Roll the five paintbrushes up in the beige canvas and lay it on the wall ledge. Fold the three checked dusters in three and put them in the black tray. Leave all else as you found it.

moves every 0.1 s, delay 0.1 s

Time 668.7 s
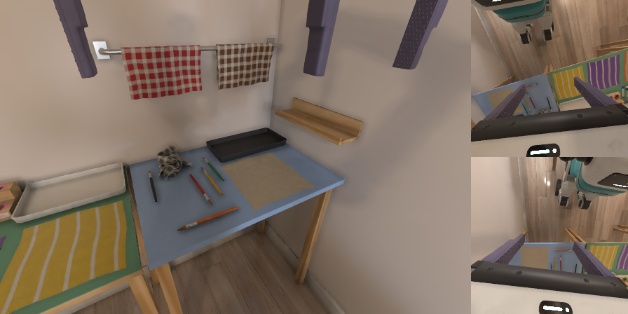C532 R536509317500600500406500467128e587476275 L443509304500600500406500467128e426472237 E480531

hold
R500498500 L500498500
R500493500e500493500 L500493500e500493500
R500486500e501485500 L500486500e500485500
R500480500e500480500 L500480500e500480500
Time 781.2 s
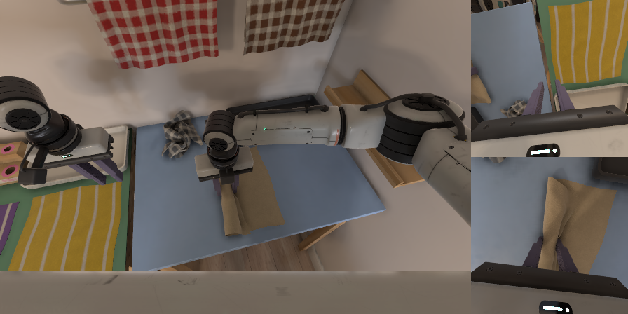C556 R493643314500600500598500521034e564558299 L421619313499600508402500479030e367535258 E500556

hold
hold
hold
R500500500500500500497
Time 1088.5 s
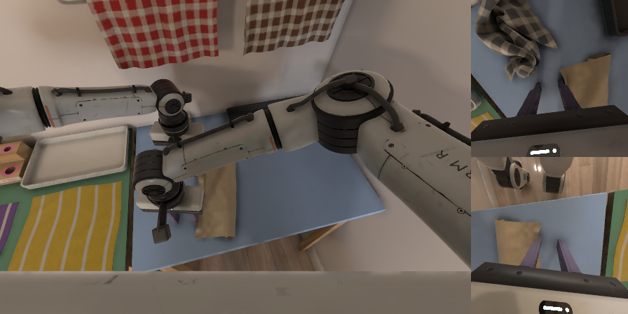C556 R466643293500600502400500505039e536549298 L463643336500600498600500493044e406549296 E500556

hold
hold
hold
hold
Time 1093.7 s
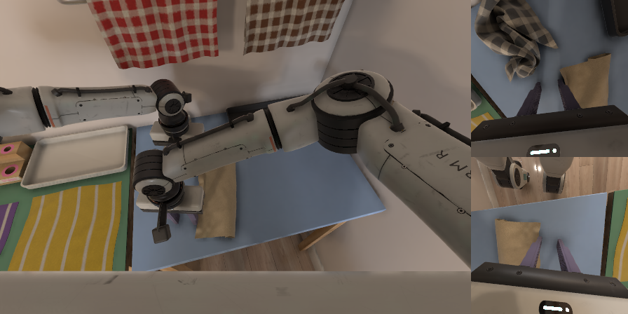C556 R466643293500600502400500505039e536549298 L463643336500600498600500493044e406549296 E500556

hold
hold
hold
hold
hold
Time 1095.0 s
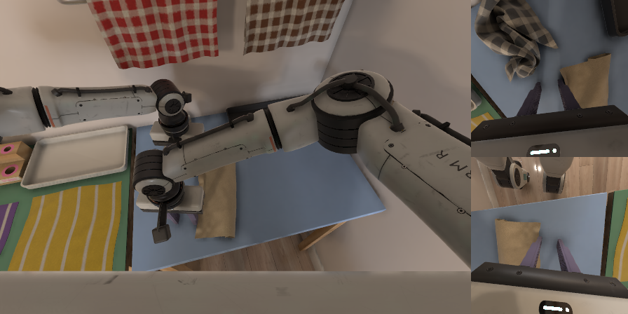C556 R466643293500600502400500505039e536549298 L463643336500600498600500493044e406549296 E500556

hold
hold
hold
hold
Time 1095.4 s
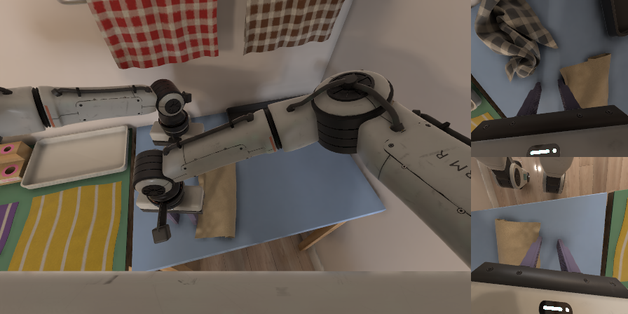C556 R466643293500600502400500505039e536549298 L463643336500600498600500493044e406549296 E500556

hold
hold
hold
hold
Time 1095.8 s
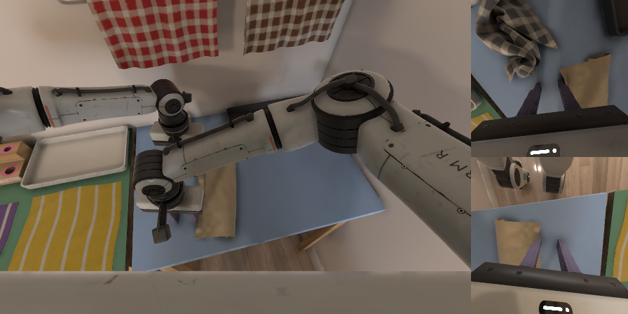C556 R466643293500600502400500505039e536549298 L463643336500600498600500493044e406549296 E500556

hold
hold
hold
hold
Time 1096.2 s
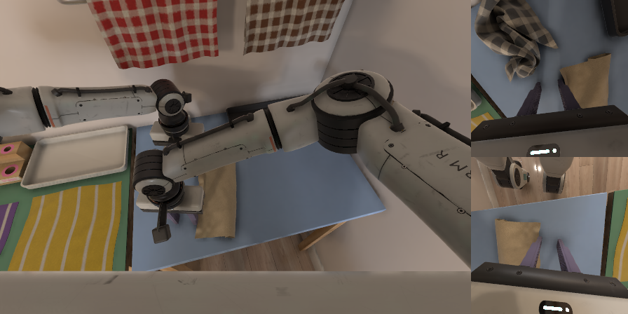C556 R466643293500600502400500505039e536549298 L463643336500600498600500493044e406549296 E500556

hold
hold
hold
hold
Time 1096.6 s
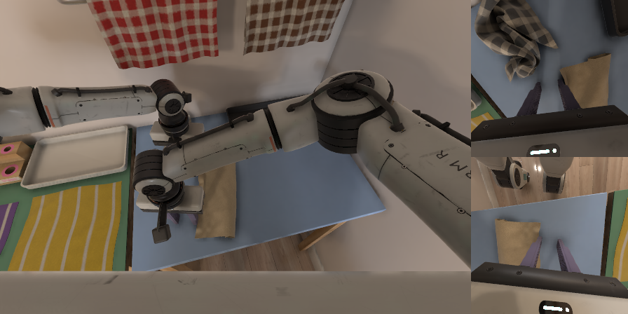C556 R466643293500600502400500505039e536549298 L463643336500600498600500493044e406549296 E500556

hold
hold
hold
hold
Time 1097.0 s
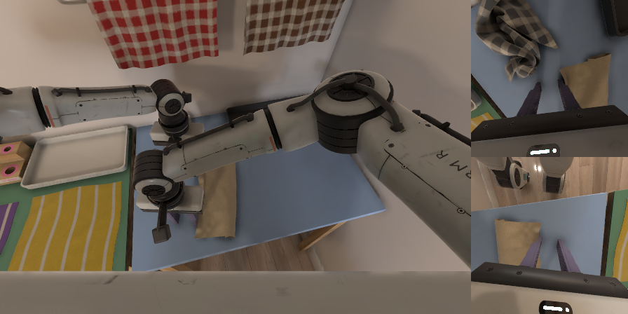C556 R466643293500600502400500505039e536549298 L463643336500600498600500493044e406549296 E500556

hold
hold
hold
hold
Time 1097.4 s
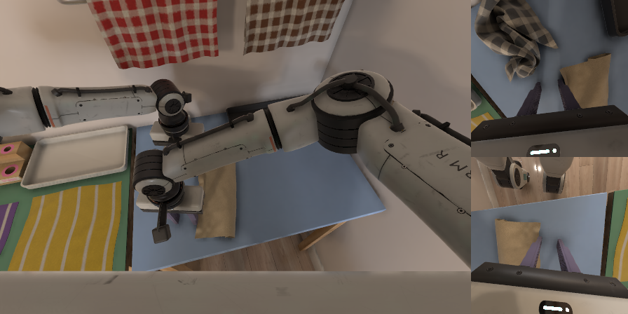C556 R466643293500600502400500505039e536549298 L463643336500600498600500493044e406549296 E500556

hold
hold
hold
hold
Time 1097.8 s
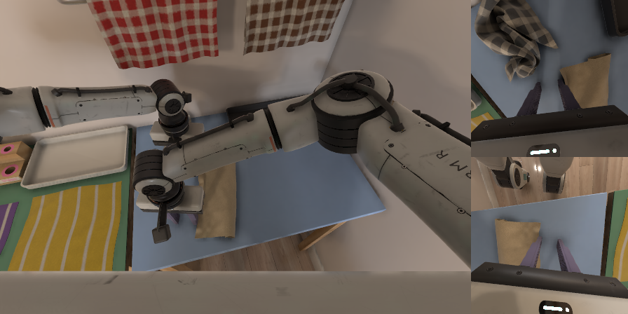C556 R466643293500600502400500505039e536549298 L463643336500600498600500493044e406549296 E500556

hold
hold
hold
hold
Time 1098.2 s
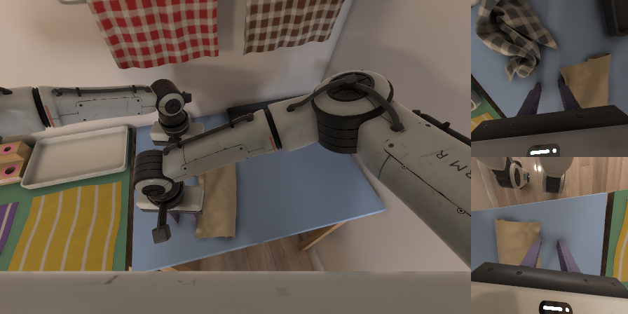C556 R466643293500600502400500505039e536549298 L463643336500600498600500493044e406549296 E500556

hold
hold
hold
hold
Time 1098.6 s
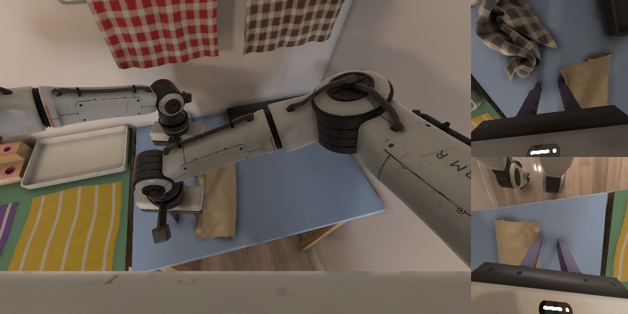C556 R466643293500600502400500505039e536549298 L463643336500600498600500493044e406549296 E500556

hold
hold
hold
hold
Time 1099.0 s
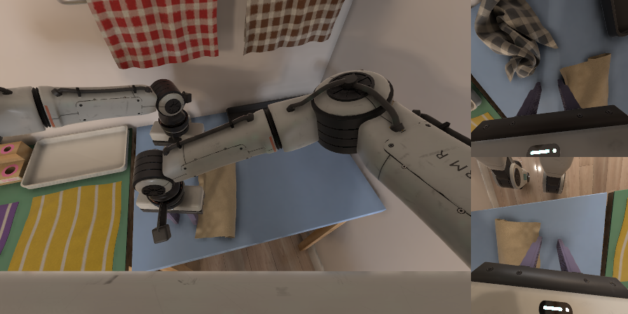C556 R466643293500600502400500505039e536549298 L463643336500600498600500493044e406549296 E500556

hold
hold
hold
hold
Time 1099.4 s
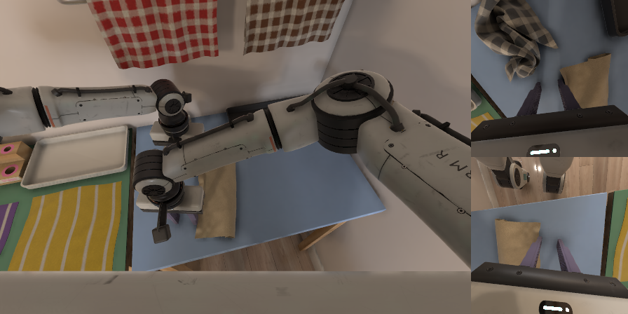C556 R466643293500600502400500505039e536549298 L463643336500600498600500493044e406549296 E500556

hold
hold
hold
hold
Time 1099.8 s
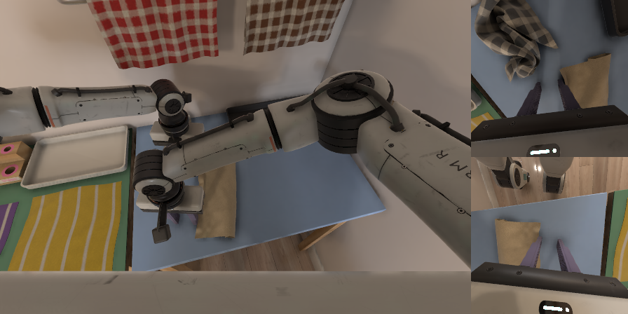C556 R466643293500600502400500505039e536549298 L463643336500600498600500493044e406549296 E500556

hold
hold
hold
hold
